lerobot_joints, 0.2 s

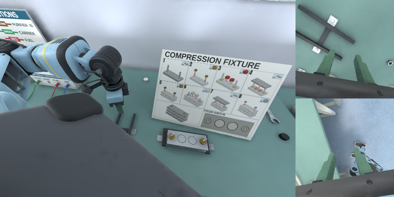R joints 127 85 -83 134 101 -101 -69, 340 -371 171, 1 -1 -100, -87 -49 -1, 41. L joints 101 79 -74 142 -93 92 22, 330 314 86, 1 0 -100, 65 76 0, 43. Torso joints 391. Base. Head 39 50. Camera 180 48 470, 50 40 -76, 62 -78 0
{"right_j1.pos": 127.5, "right_j2.pos": 85.4, "right_j3.pos": -83.3, "right_j4.pos": 134.4, "right_j5.pos": 101.1, "right_j6.pos": -100.7, "right_j7.pos": -69.1, "right_grip.pos": 37, "left_j1.pos": 101.3, "left_j2.pos": 78.6, "left_j3.pos": -73.9, "left_j4.pos": 141.5, "left_j5.pos": -92.6, "left_j6.pos": 92.0, "left_j7.pos": 21.8, "left_grip.pos": 39, "t1.pos": 391.2, "forward.pos": 0.0, "left.pos": 0.0, "turn_left.pos": 0.0, "pan.pos": 38.6, "tilt.pos": 49.8}

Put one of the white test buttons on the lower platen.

{"right_j1.pos": 127.5, "right_j2.pos": 85.3, "right_j3.pos": -83.3, "right_j4.pos": 134.2, "right_j5.pos": 101.0, "right_j6.pos": -100.8, "right_j7.pos": -69.2, "right_grip.pos": 37, "left_j1.pos": 99.1, "left_j2.pos": 87.2, "left_j3.pos": -73.3, "left_j4.pos": 138.4, "left_j5.pos": -92.5, "left_j6.pos": 88.9, "left_j7.pos": 13.6, "left_grip.pos": 39, "t1.pos": 391.2, "forward.pos": 0.2, "left.pos": -0.1, "turn_left.pos": 0.0, "pan.pos": 38.6, "tilt.pos": 49.8}
